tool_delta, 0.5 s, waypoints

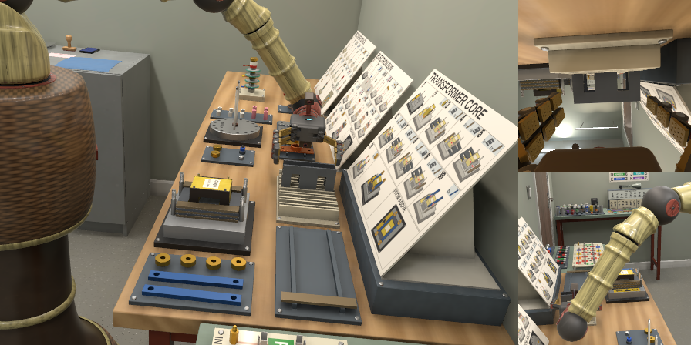R 151 423 1040, -6 19 -98, 100 -1 -7, 131. Base. Camera 498, 4 41 91, 100 -9 0

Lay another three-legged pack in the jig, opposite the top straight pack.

R501504526498498499500 B500500500
